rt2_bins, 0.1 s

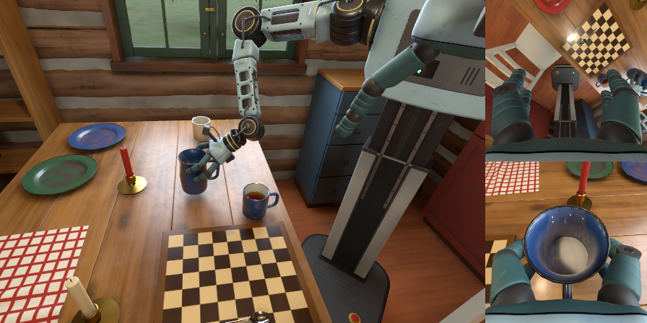R 387 -511 880, 53 -59 -60, -74 -67 0, 69, tips 19 -42 130, 19 43 131, -19 46 131, -19 -45 131. L 571 -7 1260, 0 0 -100, 0 -100 0, 112, tips 19 66 131, 19 -66 131, -19 -66 131, -19 66 131. Camera 846 -27 1376, -68 -45 -58, -58 81 6

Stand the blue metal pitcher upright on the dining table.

0 128 128 122 128 128 128 132 128 128 128 128 128 128 128 128 128 128 128 128 128 128 128 128 128 128 0 128 128 128 128 128 128 128 128 128 128 128 128
